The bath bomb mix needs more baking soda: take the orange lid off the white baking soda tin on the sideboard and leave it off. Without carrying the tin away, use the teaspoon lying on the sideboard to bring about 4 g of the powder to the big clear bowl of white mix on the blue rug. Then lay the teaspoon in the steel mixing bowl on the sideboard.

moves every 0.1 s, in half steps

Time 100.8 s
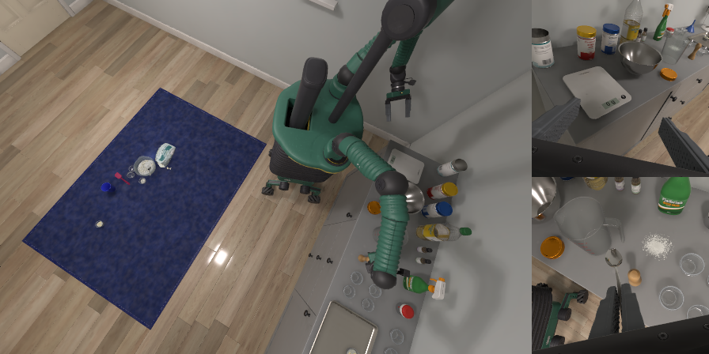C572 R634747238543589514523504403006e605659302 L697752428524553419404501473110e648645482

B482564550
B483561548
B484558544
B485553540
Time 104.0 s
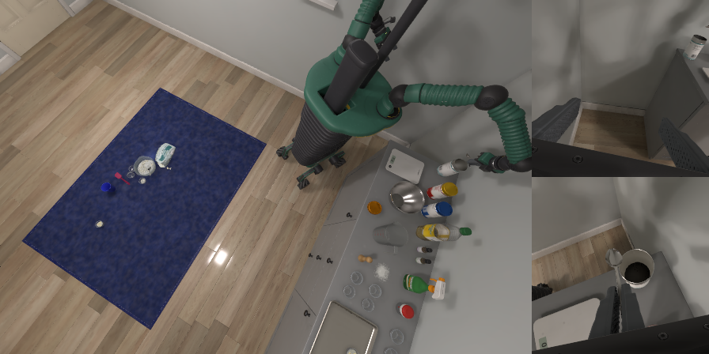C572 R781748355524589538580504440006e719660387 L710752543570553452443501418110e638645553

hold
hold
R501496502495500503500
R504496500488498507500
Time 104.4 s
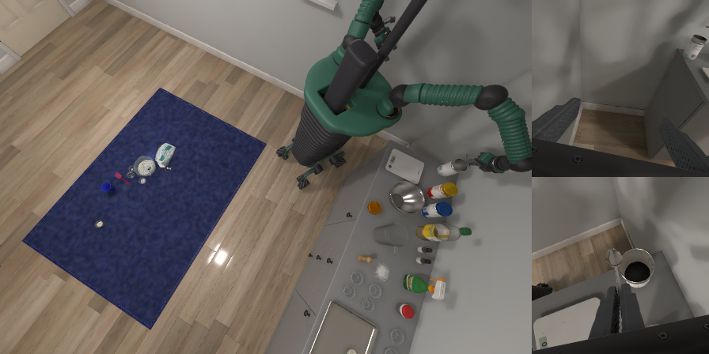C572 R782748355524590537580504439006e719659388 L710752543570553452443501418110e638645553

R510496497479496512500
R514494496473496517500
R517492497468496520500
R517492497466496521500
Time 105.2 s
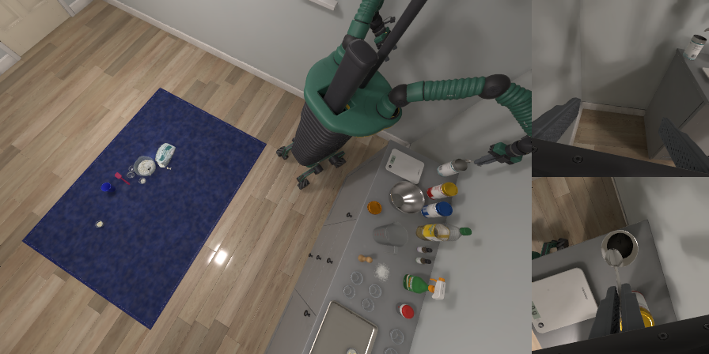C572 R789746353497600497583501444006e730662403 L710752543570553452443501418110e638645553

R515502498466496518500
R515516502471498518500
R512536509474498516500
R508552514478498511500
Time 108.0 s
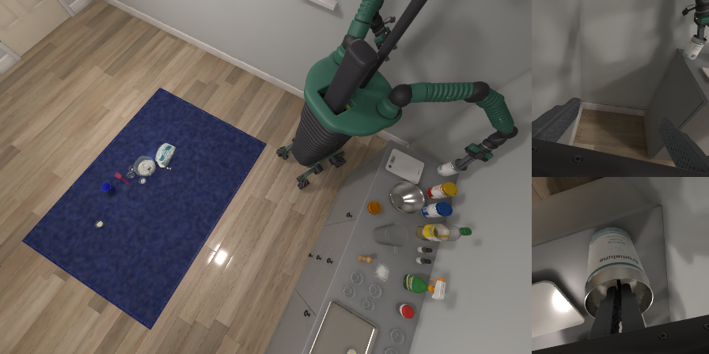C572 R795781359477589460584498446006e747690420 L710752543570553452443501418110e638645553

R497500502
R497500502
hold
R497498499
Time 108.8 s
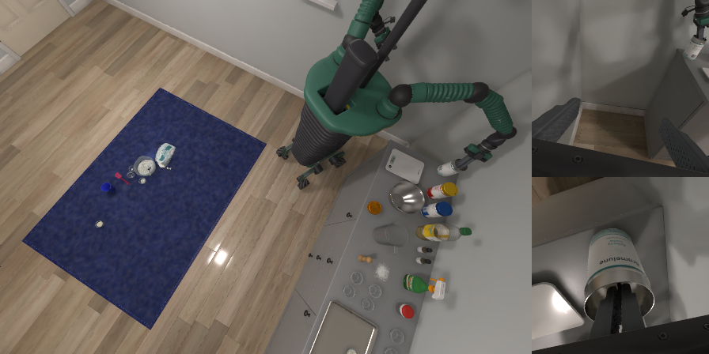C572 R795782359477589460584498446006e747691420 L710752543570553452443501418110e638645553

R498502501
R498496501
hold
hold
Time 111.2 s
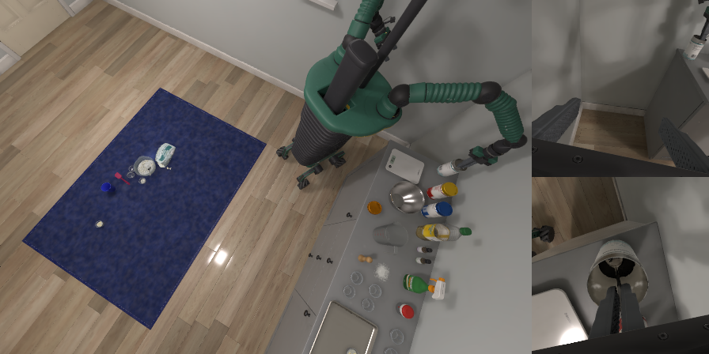C572 R795776359493599488583500444006e740677407 L710752543570553452443501418110e638645553

R491478494512504493500
R489482490515504491500
R487484487521504488500
R487486487523504484500
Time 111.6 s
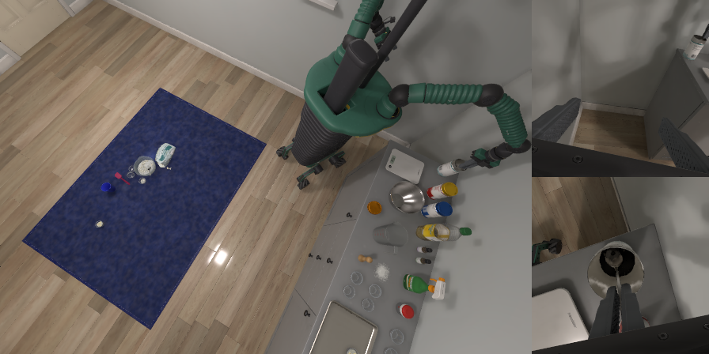C572 R794772357499600500582501442006e737674401 L710752543570553452443501418110e638645553

R487486487523504484500
R487486487523506484500
R487490489526506484500
R487492489527506483500
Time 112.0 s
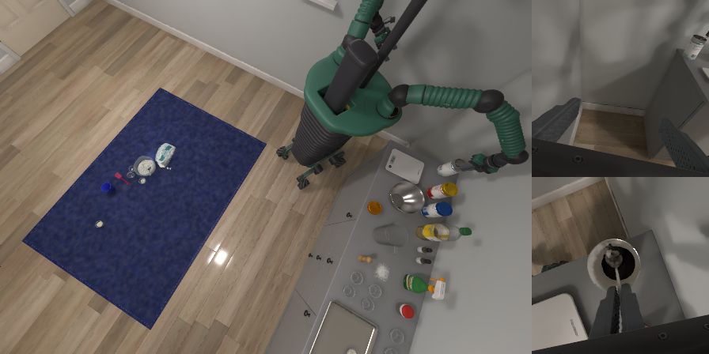C572 R791771354510598516579502439006e731672391 L710752543570553452443501418110e638645553

R487492489526504482500
R487494489525504483500
R487496494525506483500
R490496495524506481500
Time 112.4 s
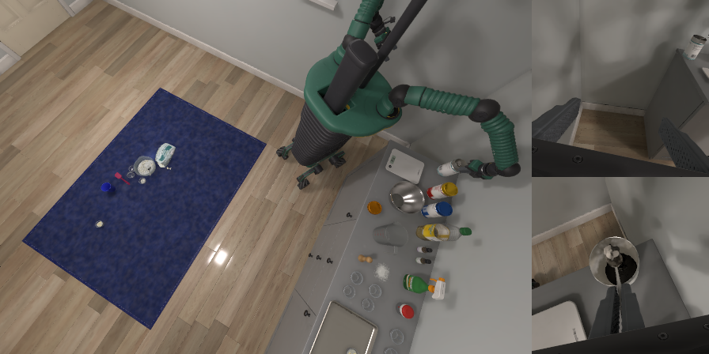C572 R789770352522592533578504437006e725674381 L710752543570553452443501418110e638645553

R490498495524506481500
R490500495524506481500
R490500495525504480500
R491500494525504480500
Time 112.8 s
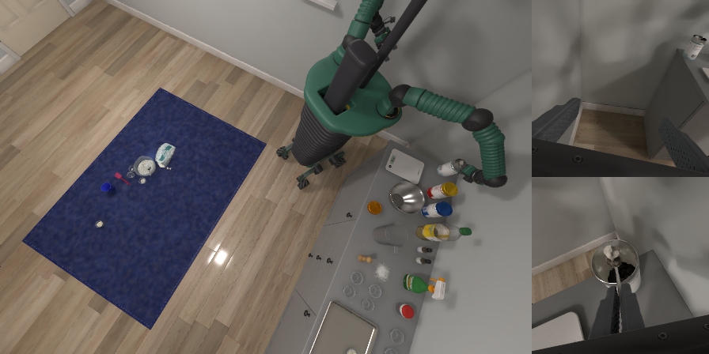C572 R788771350536581547576504435006e720678372 L710752543570553452443501418110e638645553

R491500496524504481500
R490498495524502481500
R489488493522500482500
R490476492520500483500
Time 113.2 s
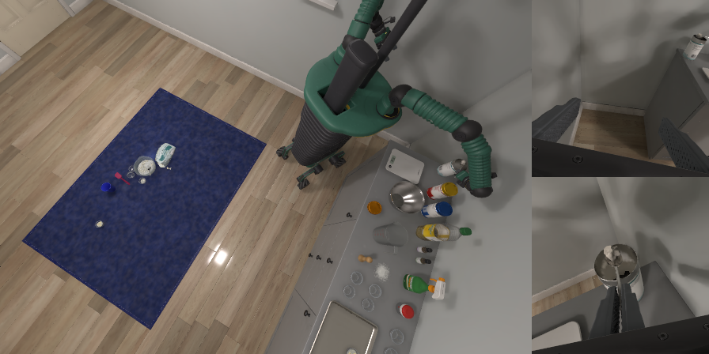C572 R786771349546567559575506435006e714687365 L710752543570553452443501418110e638645553

R492466495515500486500
R493462497511500491500
R493462500507500496500
R496466500505500497500
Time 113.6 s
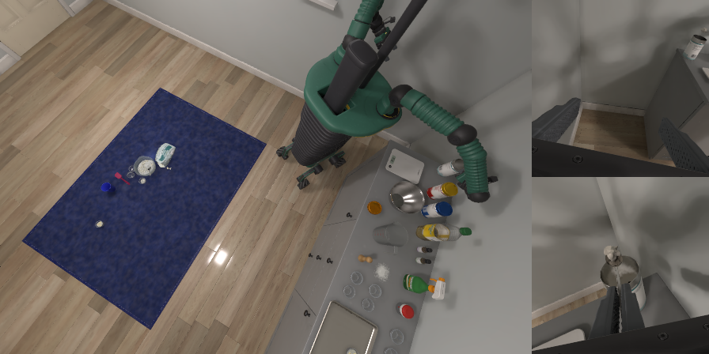C572 R785764348550558564576506435006e711688362 L710752543570553452443501418110e638645553

R496478500
hold
hold
R498496501
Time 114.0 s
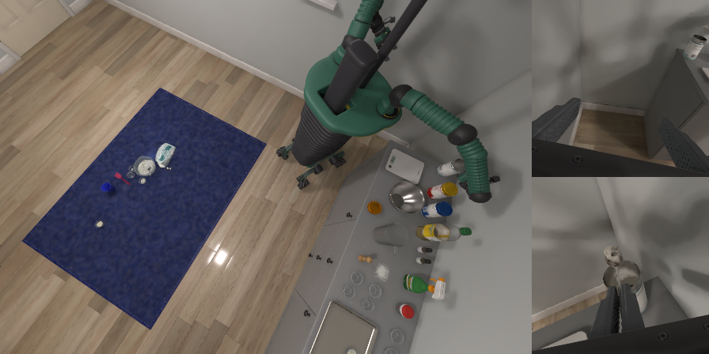C572 R785762348551557564576506435006e711688362 L710752543570553452443501418110e638645553

hold
hold
B495502496
B486506489
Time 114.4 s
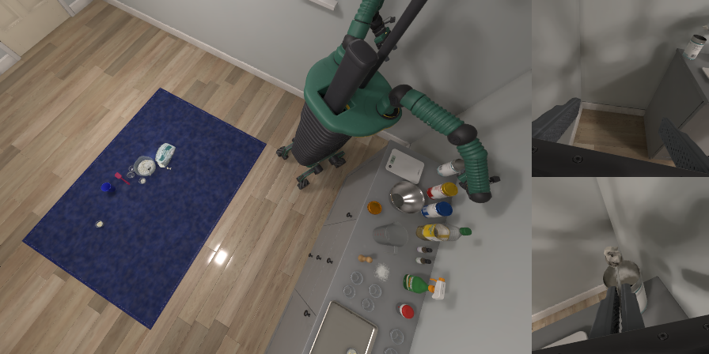C572 R784762347551558564575506435006e710688361 L710752542569553452442501418110e638645553

B475512480
B466517472
B457521465
B450524460
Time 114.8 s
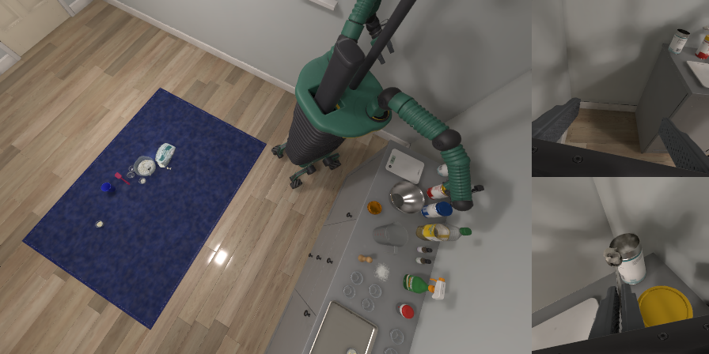C572 R759762333556557560570506429006e686687355 L701752534565553446436501423110e629645551

B445526455
B442528452
B441529452
B442528453
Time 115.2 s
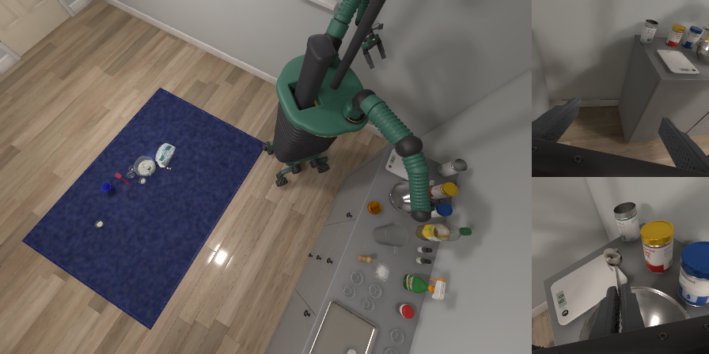C572 R712762315564557552559506420006e643687347 L683752523557553438426501433110e615645550

B446526455
B449525460
B457521465
B466517472
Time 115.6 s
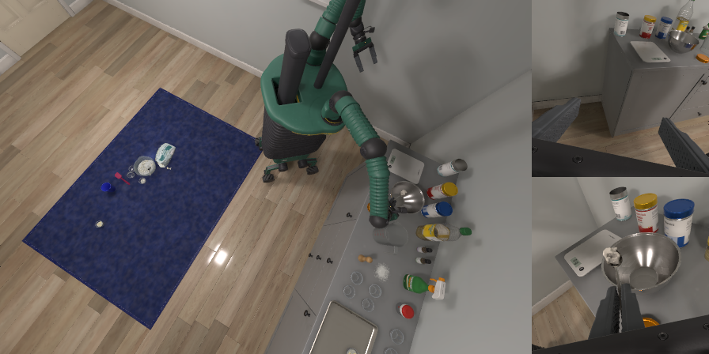C572 R669761305570557543549506413006e604684345 L665751514549553431418501442110e601645550

R504502507 B476511480
R513510502 B487506488
B497501495
B501496495
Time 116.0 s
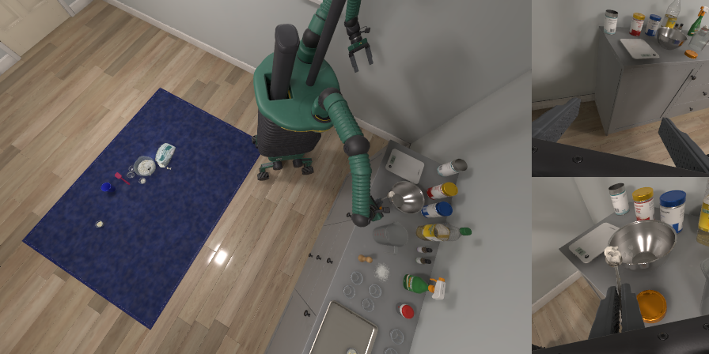C572 R656761303571557540545506411006e592685345 L660752512546553429416501446110e597645550

B500492491
B498488487
B497484482
B496479477
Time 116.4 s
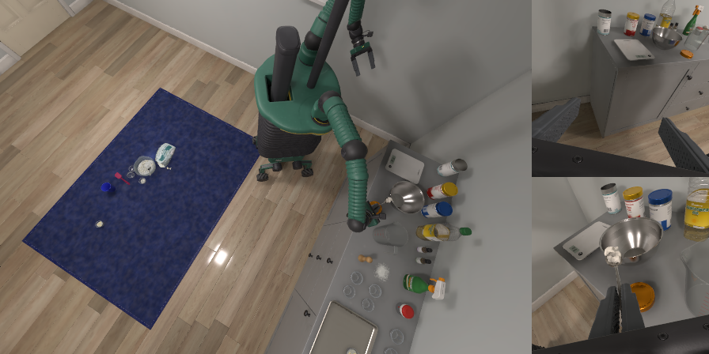C572 R649761295573557537542506409006e587685339 L662752503543553427414501449110e600645543

B494475472
R500502500 B493471467
B492467462
B491463458
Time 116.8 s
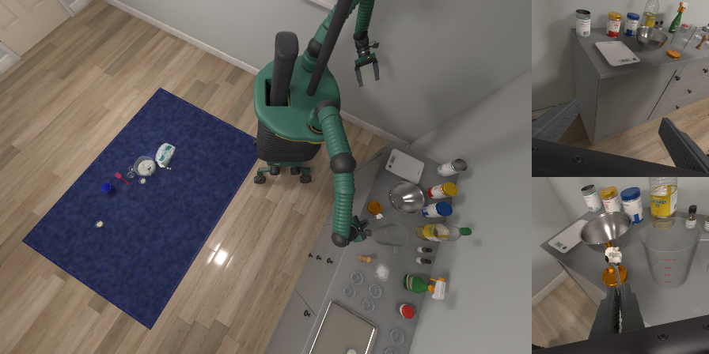C572 R631761274576557530533506406006e573686324 L664752480536553423409501458110e606645526

B490459453
B490456449
B489453445
B487450441
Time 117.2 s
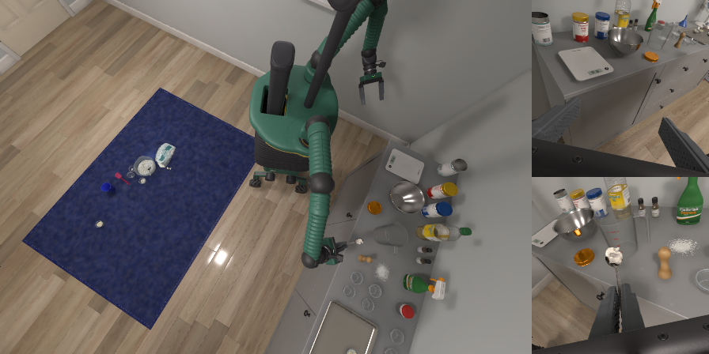C572 R598762245580557518518506402006e549686304 L663752444524553419404501472110e613645499

B486446438
B486443435
B485441431
B484439428
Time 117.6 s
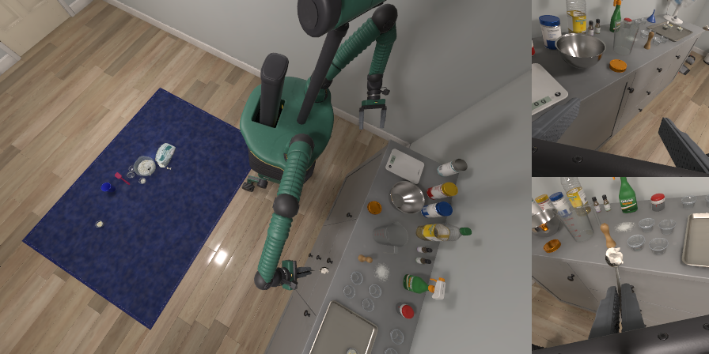C572 R550762216582557502498506400006e513685284 L653752399507553416400501492110e615645462

B483437426
B482436424
B480434421
B480432418
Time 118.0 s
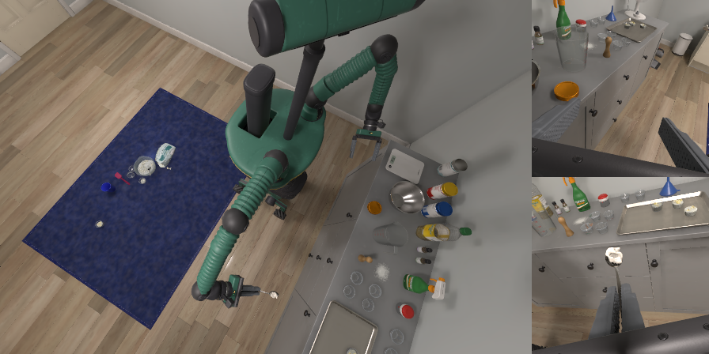C572 R490760198580557483476506403006e470687269 L632751352488552416401501515110e608645420

B478430415
B480428416
B481427416
B481427416
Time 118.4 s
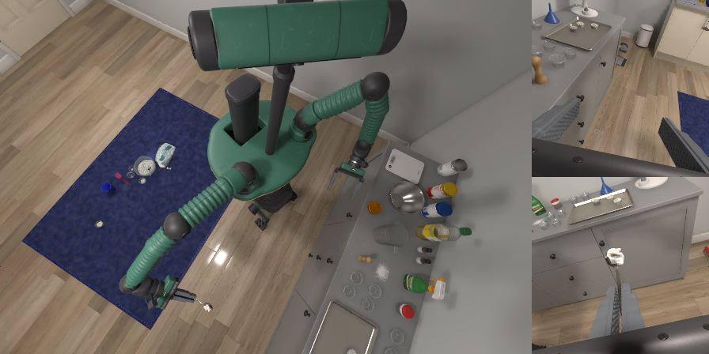C572 R417762192573557463451506413006e415691267 L593752304467553422408501540110e587644377

B481428416
B481429415
B480429415
B480429415
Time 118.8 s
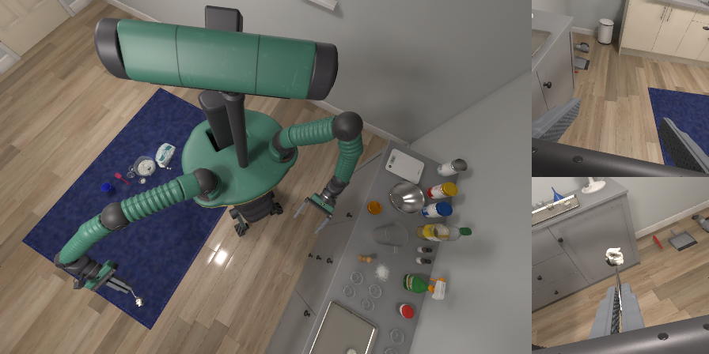C572 R347761204561558446431506428006e364689278 L546752268448553433421500562110e559644340

B480429416
B481429418
B481430419
B482432421
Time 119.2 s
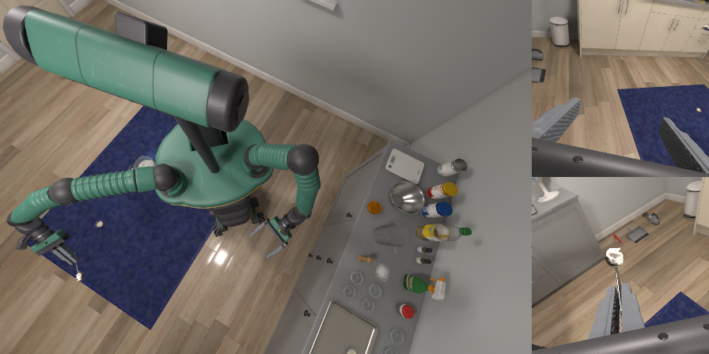C572 R282761234546557432415506448006e318689301 L491752245433553449440501580110e522644312

B481433424
B480433427
B482436428
B485440429
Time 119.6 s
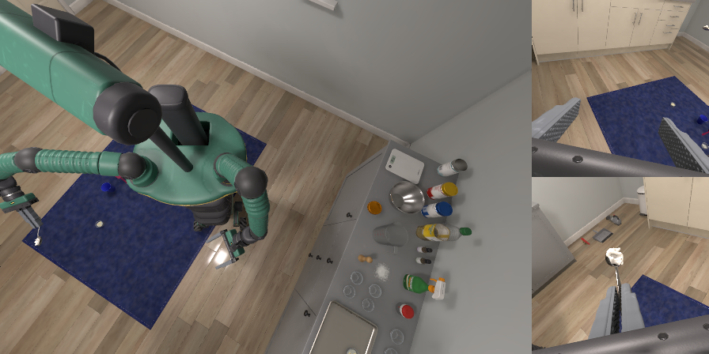C572 R232761274529558424405506469006e281689332 L438752238423553465459501591110e483644296

B486445432
B486448435
B487451439
B488453443
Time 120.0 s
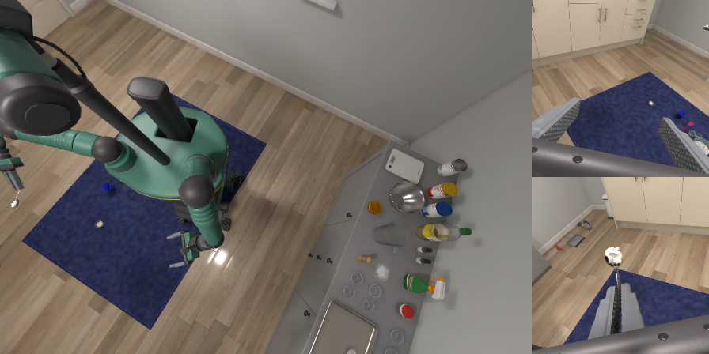C572 R198761318513557419401506488006e258688364 L393752242417553481478501597110e448644289

R496504500 B489456447
R495504503500500500500 B490458451
R496504505 B491462456
B492463458
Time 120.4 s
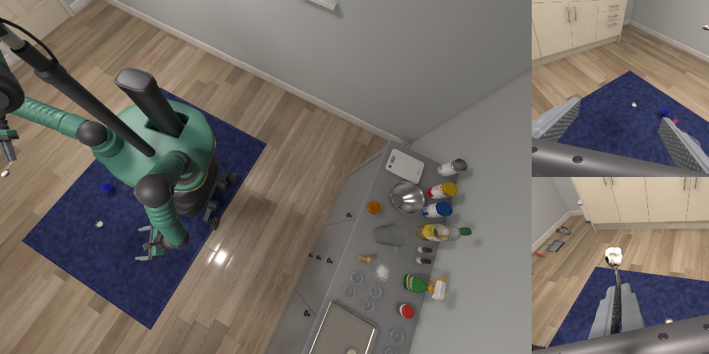C572 R177761356501557418400506503006e244688390 L358751251416553493493501600110e421645287

B493469464
B494474470
B495479475
B497483480
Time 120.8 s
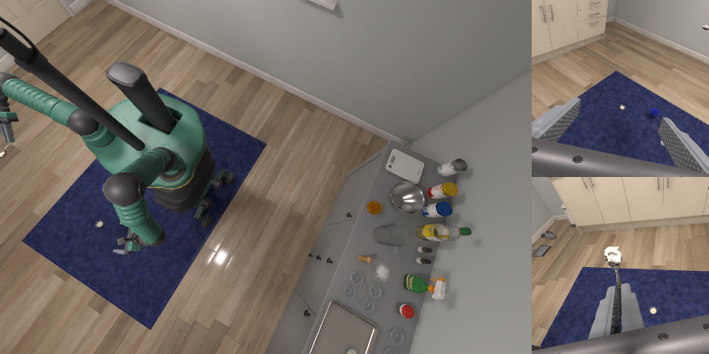C572 R166761379493557418401506512006e237687409 L337752258415553502502501600110e403646288

B497487484
B498491489
B499495494
hold
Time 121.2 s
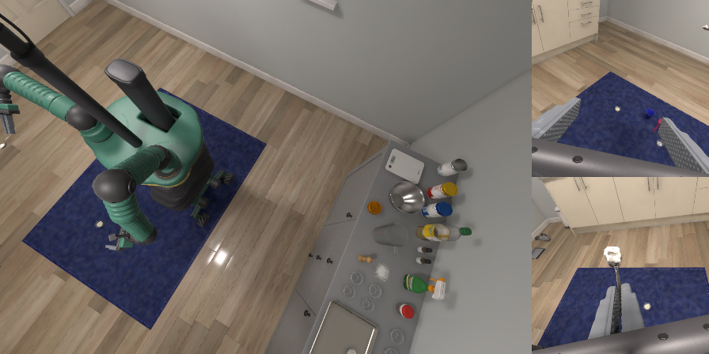C572 R164761390490557419401506516006e235687416 L329752262415553505506501600110e397646289

hold
hold
hold
hold
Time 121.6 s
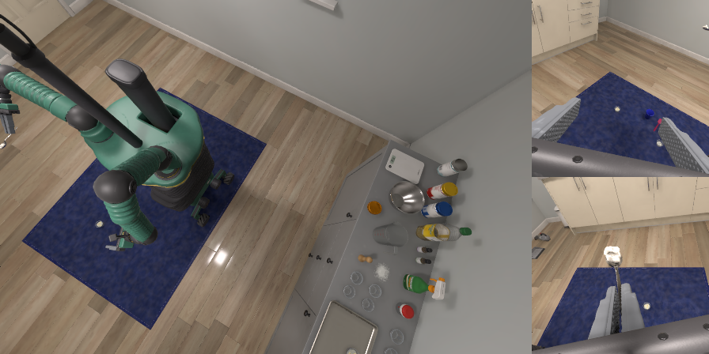C572 R164761389490558419401506516006e235687416 L330752262415553505506501600110e397646290

hold
L501504502
R503506501e500506500 L503508501e499502505
R503514501e500514500 L504516500e499510505
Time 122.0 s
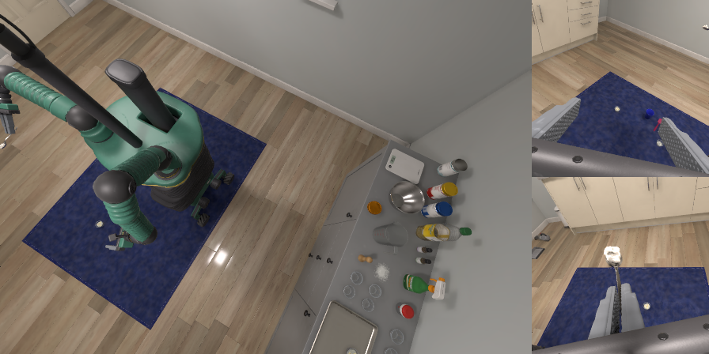C572 R164762389490558419401506516006e235688416 L330752262415553505506501600110e397646289

R503524501e500522500 L503524501e498520508
R503532501e500530500 L503532501e497528507
R503538501e500536500 L503540501e499534505
R503546501e500542500 L503548501e498540501
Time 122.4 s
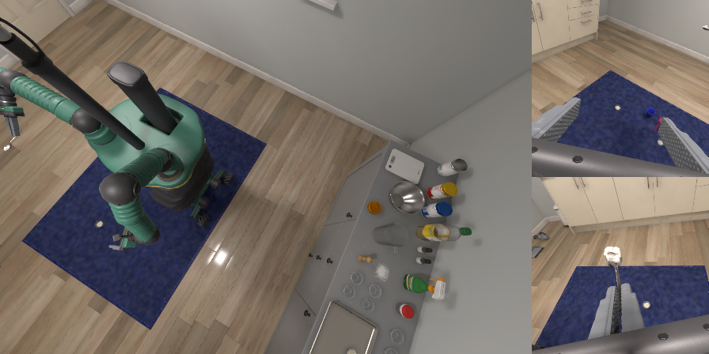C572 R164768389490557419401506516006e235695416 L330759262415553505506501600110e397652289

R503552501e498548501 L503554501e501546497
R503550501e500546500 L503552501e500544500
R503546501e500544500 L503548501e499542503
R503544501e500540500 L503546501e499538505
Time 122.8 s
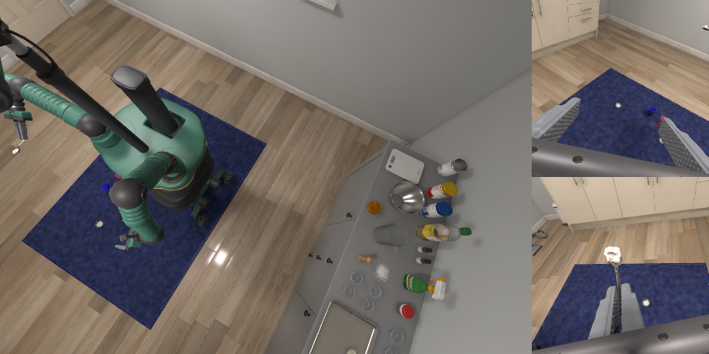C572 R164778389490557419401506516006e234705416 L330769262415553505506501600110e397662288

R503544501e500540500 L503544501e499538505
R503540501e500538500 L503542501e497536507
R503540501e500540500 L503544501e497536507
R503540501e500540500 L503542501e498538508
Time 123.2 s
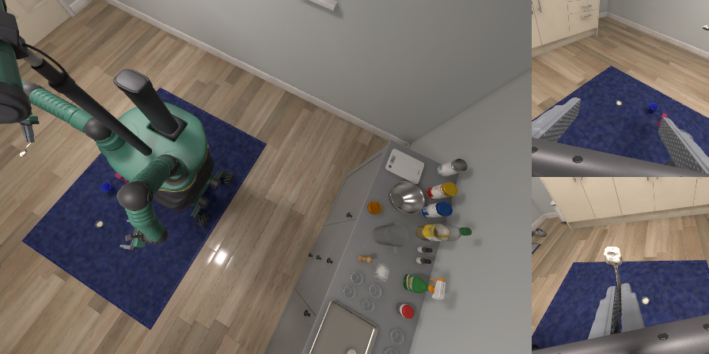C572 R164787389490557419401506516006e234713416 L330778262415553505506501600110e397671288

R503544501e500542500 L503544501e499538505
R503542501e500540500 L503544501e499538505
R503540501e500540500 L503544501e497538507
R503542501e500542500 L503544501e497540507
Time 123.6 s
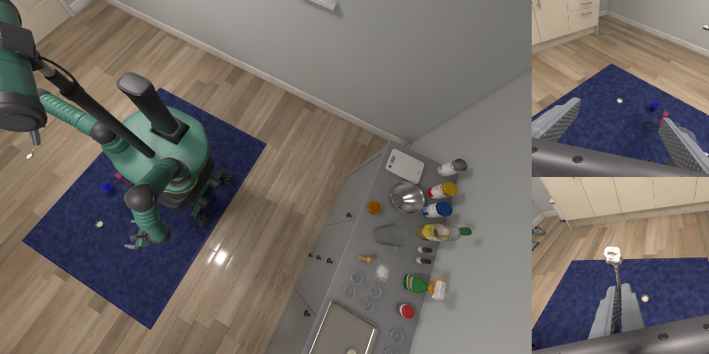C572 R164796389490557419401506516006e234722416 L330787262415553505506501600110e397680288

R503544501e500542500 L501544502e499538505
R503542501e500540500 L501544502e499538505
R503544501e500542500 L503546501e499538505
R503542501e500542500 L503544501e499538505
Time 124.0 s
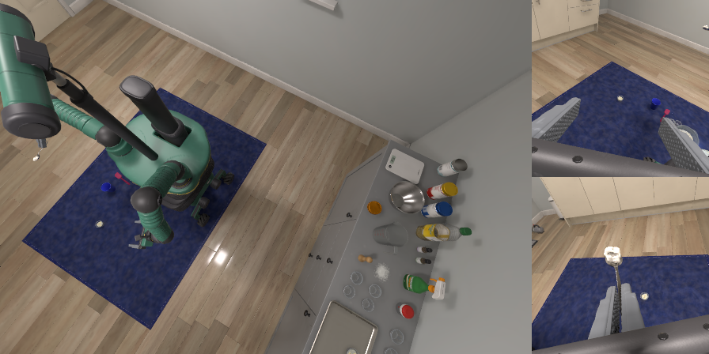C572 R164805389490557419401506516006e234731416 L330796262415553505506501600110e397689288

R503540501e500540500 L503542501e499536505
R501542502e500540500 L503544501e499538505
R503546501e500542500 L503546501e498540504
R502542499e500540500 L502544499e497538507
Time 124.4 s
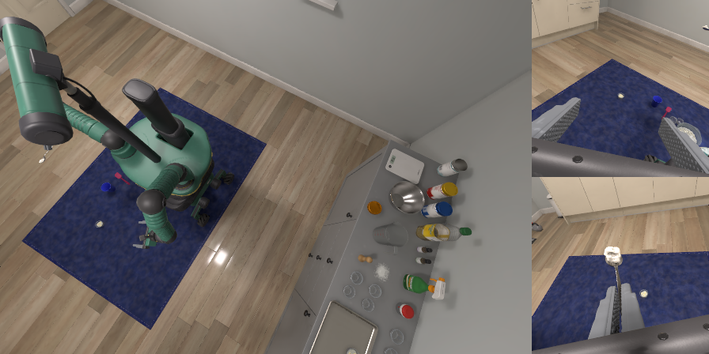C572 R164814389490557419401506516006e234740416 L330805262415553505506501600110e397698288

R502540499e502538499 L502542499e498536508
R503544501e500542500 L503546501e499540505
R503544501e500542500 L503544501e499538505
R501542502e500542500 L501544502e499538505
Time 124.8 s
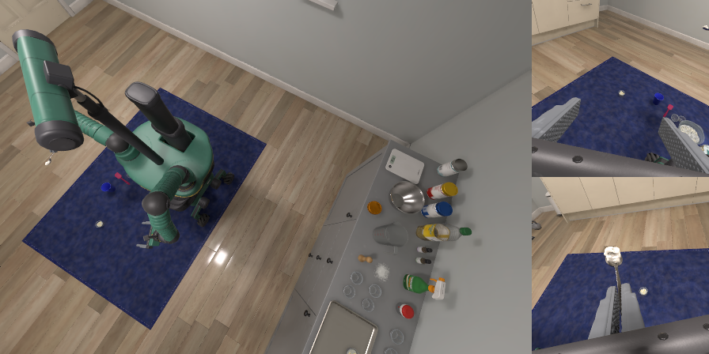C572 R164823389490557419401506516006e234749416 L330814262415553505506501600110e397707288

R501540502e500540500 L501542502e500538507
R503544501e500542500 L503546501e499540505
R503544501e500542500 L503546501e499540505
R503542501e500540500 L503544501e497538507
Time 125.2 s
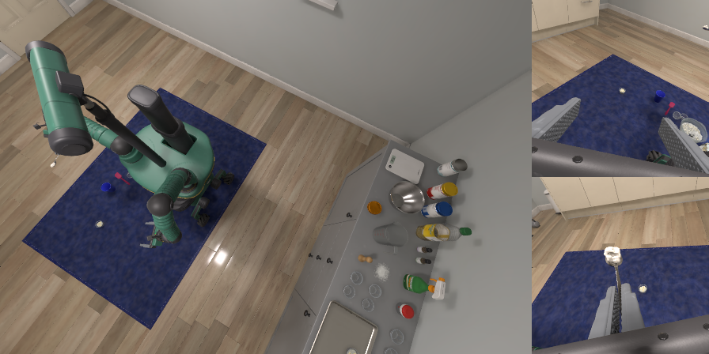C572 R164832389490557419401506516006e234758416 L330823262415553505506501600110e397716288

R502536499e502536499 L503538501e497534511
R502528499e502532499 L503530501e496530516
R503520501e502522499 L500522500e497520514
R501512502 L500514500e497510507
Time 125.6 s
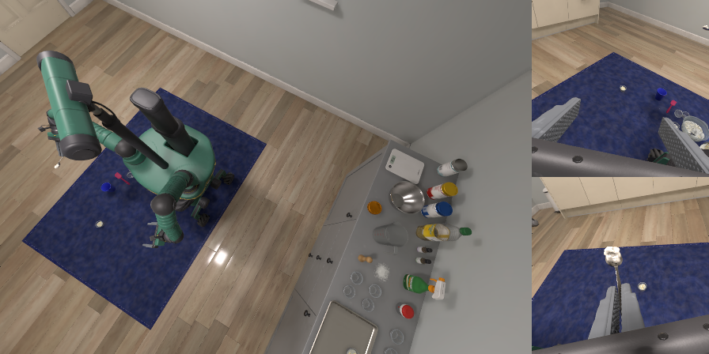C572 R164838389490557419402506516006e235765416 L330829262415553505506501600110e397723290

hold
hold
hold
hold
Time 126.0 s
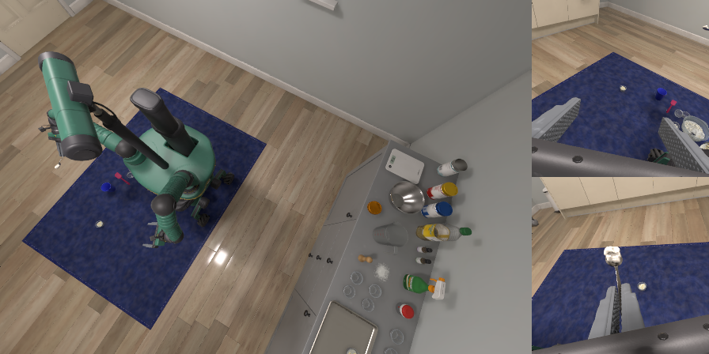C572 R164839389490557419401506516006e235766416 L330829262415553505506501600110e397723290

R510512508
R518524515502502499500
R527540526502504499500
R535552535504504500500
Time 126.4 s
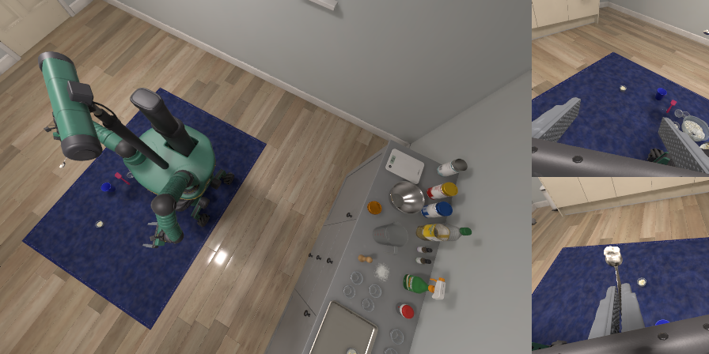C572 R168845393489558420402506518006e235766417 L330829262415553505506501600110e397723290

R546568545504506500500
R550576551506506499500
R553582552506506499500
R553582552506506499500
